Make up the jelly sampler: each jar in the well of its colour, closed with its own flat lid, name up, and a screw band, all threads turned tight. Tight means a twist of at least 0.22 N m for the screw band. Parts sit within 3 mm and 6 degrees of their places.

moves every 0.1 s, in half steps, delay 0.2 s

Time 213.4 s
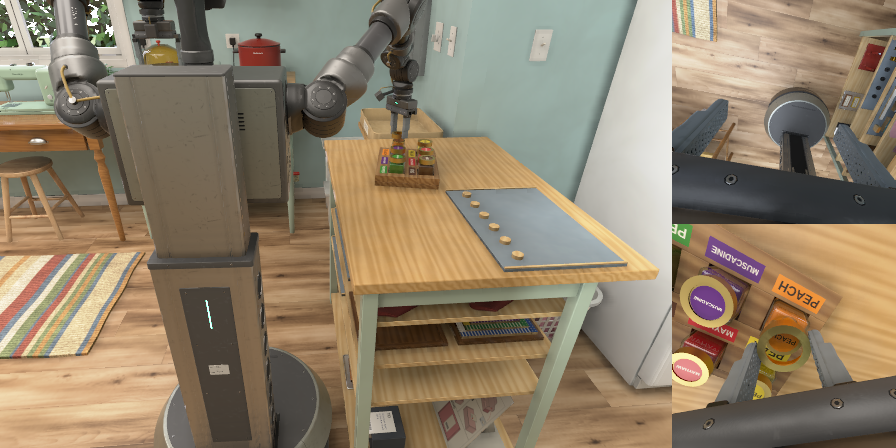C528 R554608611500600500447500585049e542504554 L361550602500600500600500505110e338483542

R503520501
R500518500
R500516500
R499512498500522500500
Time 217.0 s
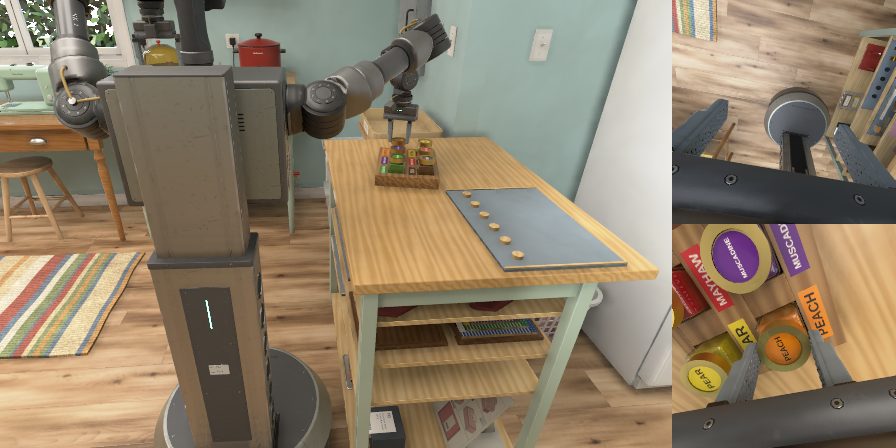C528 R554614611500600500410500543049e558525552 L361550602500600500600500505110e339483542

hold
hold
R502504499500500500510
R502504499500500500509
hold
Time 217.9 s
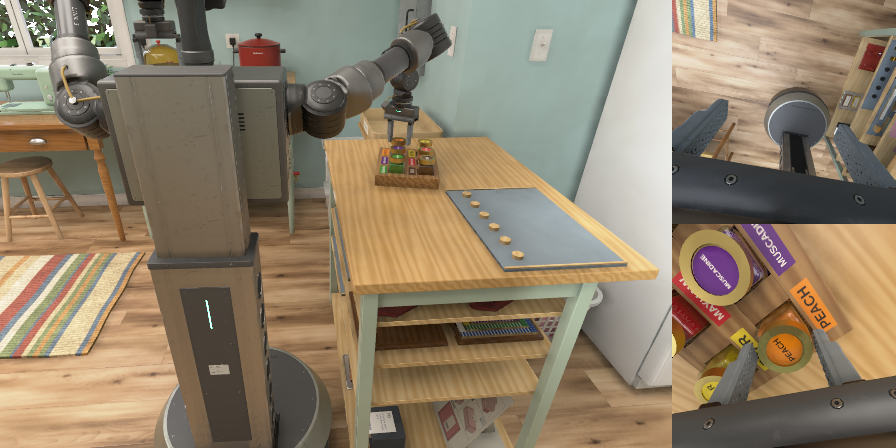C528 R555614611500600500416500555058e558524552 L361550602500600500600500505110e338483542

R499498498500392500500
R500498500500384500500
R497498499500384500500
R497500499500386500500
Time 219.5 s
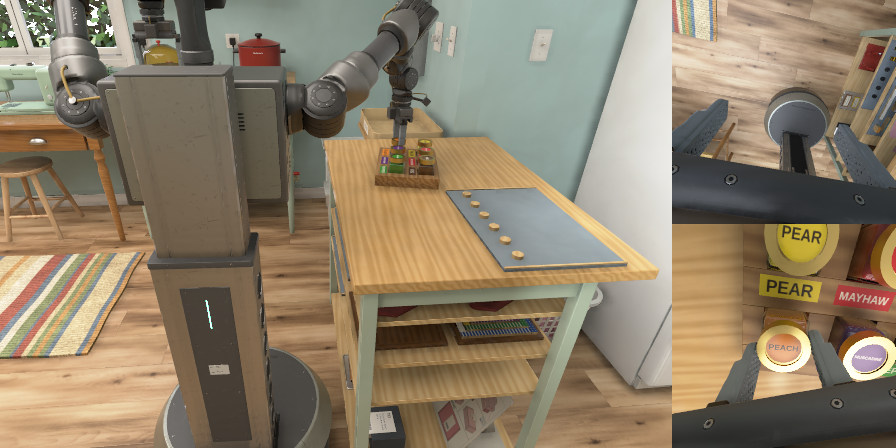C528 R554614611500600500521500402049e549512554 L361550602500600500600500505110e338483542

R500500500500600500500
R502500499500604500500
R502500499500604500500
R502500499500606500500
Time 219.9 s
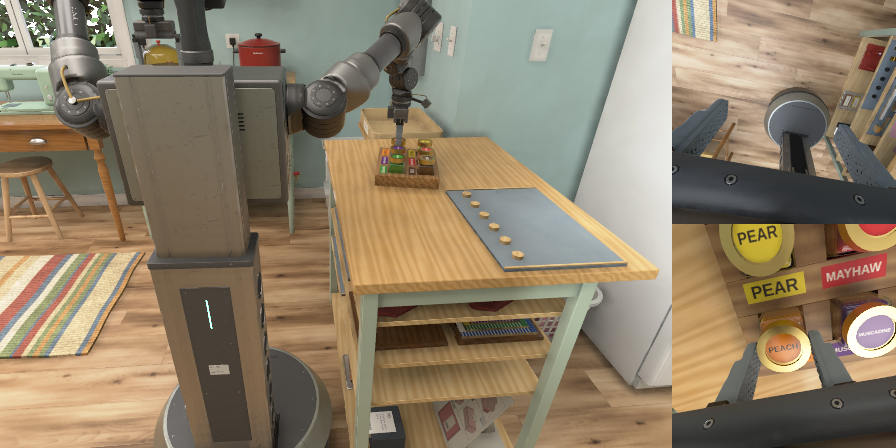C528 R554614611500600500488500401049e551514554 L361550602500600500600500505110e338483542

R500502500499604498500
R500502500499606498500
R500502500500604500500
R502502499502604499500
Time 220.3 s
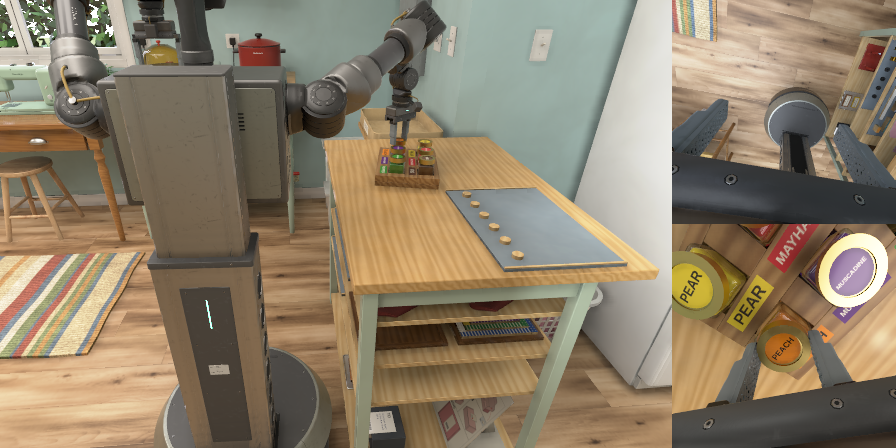C528 R554614611500600500420500440049e554518553 L361550602500600500600500506110e338483542

R502502499502606499500
R502502499500604500500
R500502500500596500500
R500500500499584498500
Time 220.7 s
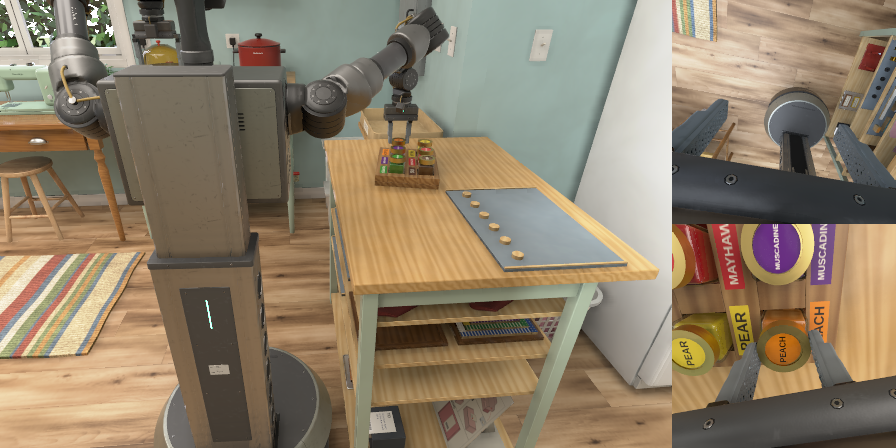C528 R554614611500600500400500497049e557521552 L361550602500600500600500505110e338483542

R500500500500566500500
R500500500500550500500
R500500500500528500500
R499500498500512500500
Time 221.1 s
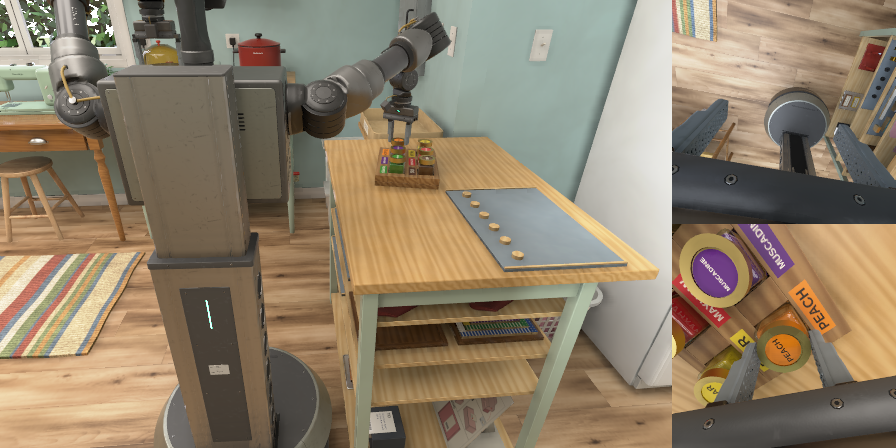C528 R554614611500600500419500558050e558524552 L361550602500600500600500505110e338483542

hold
hold
R500500500500516500500
R500500500500528500500
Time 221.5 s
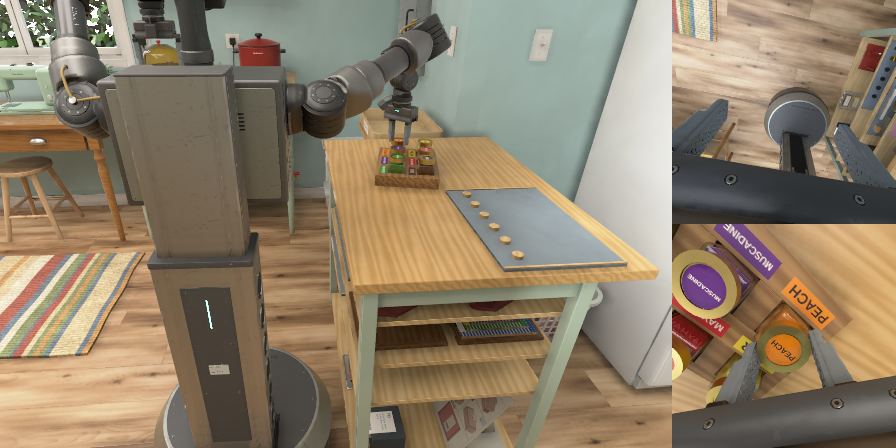C528 R554614611500600500427500568050e558524552 L361550602500600500600500505110e338483542

R500500500500524500500
hold
hold
hold
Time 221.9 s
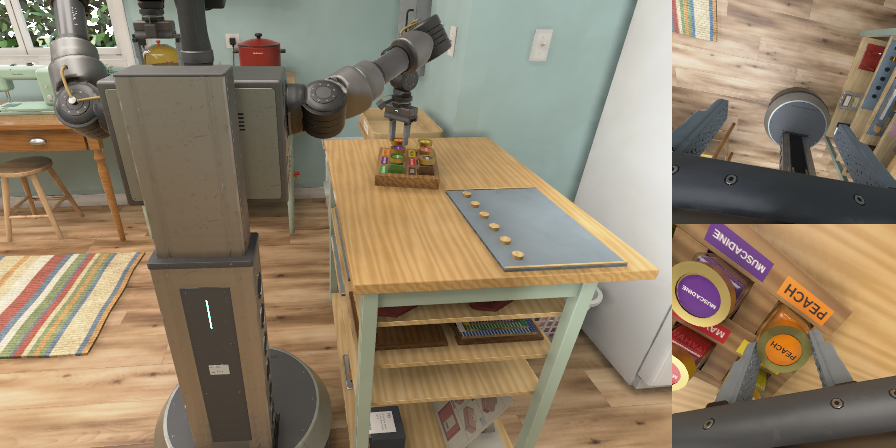C528 R554614611500600500436500576050e559525552 L361550602500600500600500505110e338483542

R500500500500502500514
hold
hold
hold
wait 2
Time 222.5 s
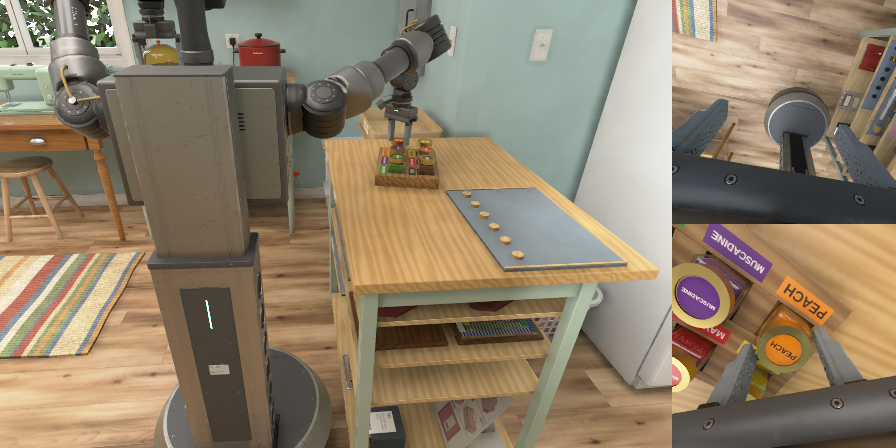C528 R554614611500600500436500577064e559525552 L361550602500600500600500505110e338483542

R499482498
R499452498
R498418501
R500396500e474436488
R500394500
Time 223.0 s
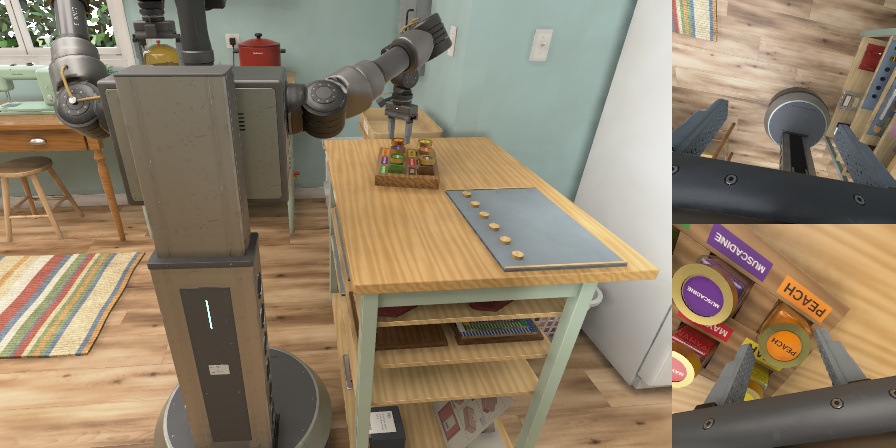C528 R554611611500600500436500577064e558523551 L361550602500600500600500505110e338483542

R500404500
R499434498
R500466500
hold
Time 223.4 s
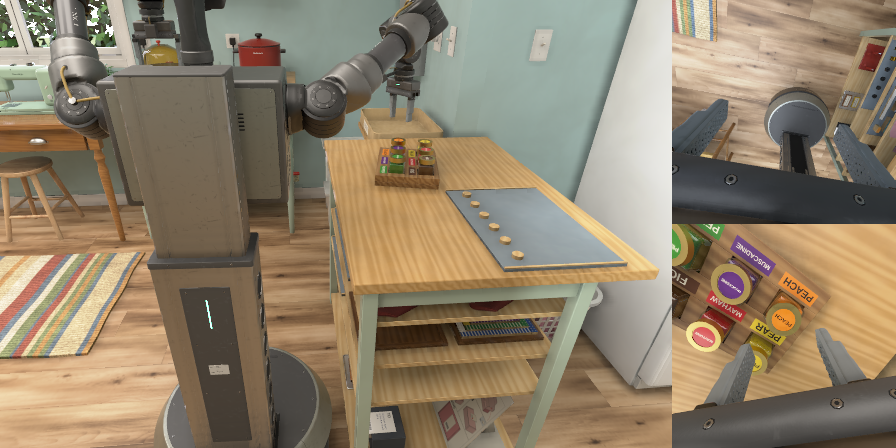C528 R554591611500600500436500577064e554512549 L361550602500600500600500505110e338483542

hold
hold
hold
hold
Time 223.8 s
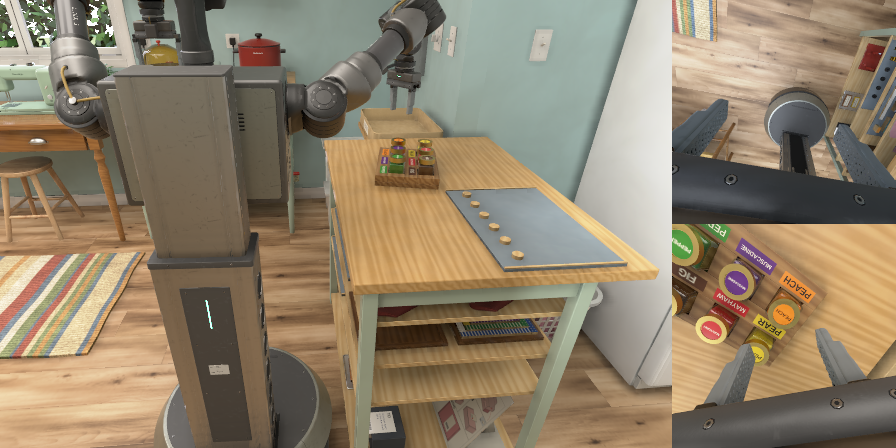C528 R554587611500600500436500577064e552509549 L361550602500600500600500505110e338483542

hold
hold
hold
hold
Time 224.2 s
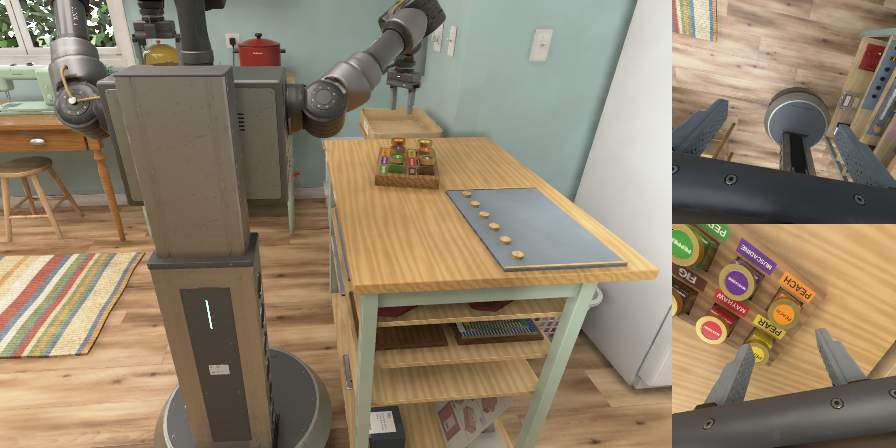C528 R554587611500600500436500577064e552509549 L361550602500600500600500505110e338483542

hold
hold
hold
hold
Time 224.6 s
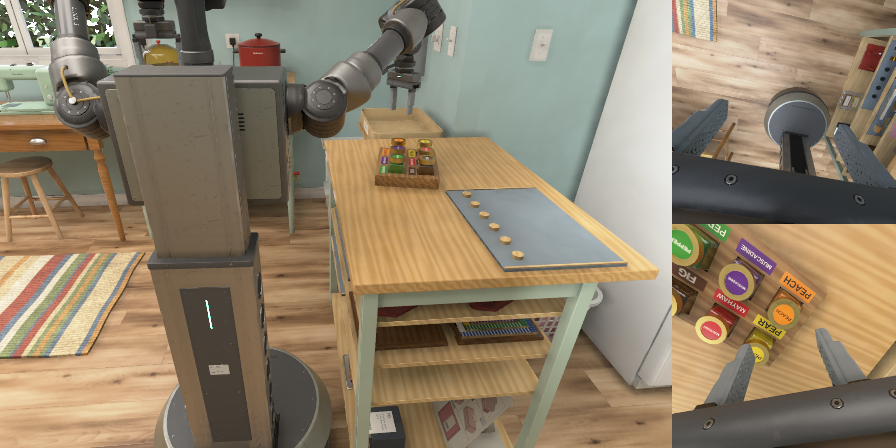C528 R554587611500600500436500577064e552509549 L361550602500600500600500505110e338483542

done
